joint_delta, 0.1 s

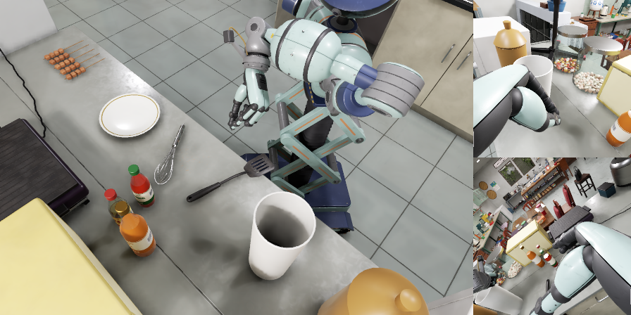R joints 102 37 -34 98 -74 83 -90, 420 -73 1406, -28 87 -41, 96 24 -13, 96, tips 15 -12 123, 21 106 124, 4 106 125, -13 107 122. L joints -2 134 29 119 95 -110 164, 409 426 1233, 51 27 -81, 47 -89 0, 0, tips 15 -41 124, 17 -52 126, 6 -43 68, -10 -41 61. Torso joints 343. Camera 439 934 1826, -5 -57 -82, -100 3 4

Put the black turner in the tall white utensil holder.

R499500500500500500499500 L495495499511463525479512t500518501i499481501m500500504r500501503
